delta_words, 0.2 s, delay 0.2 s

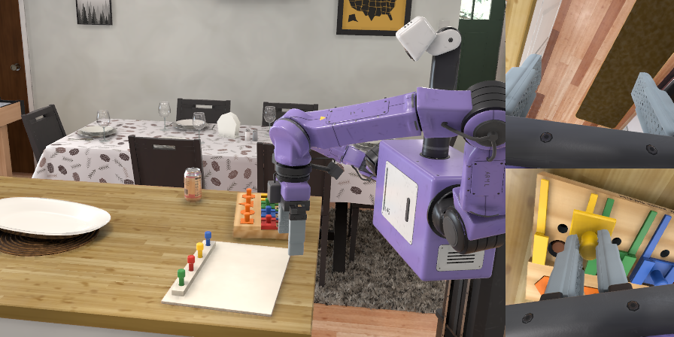R 126 647 1950, 0 100 -1, 43 -1 -90, 18. L 82 453 1030, 0 100 0, 13 0 -99, 94. Base. Camera 757, 1 29 96, 100 -2 0

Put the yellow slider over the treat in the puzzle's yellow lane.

R right 9 down 30 away 32 cw 2 close 18 L right 0 B500500500
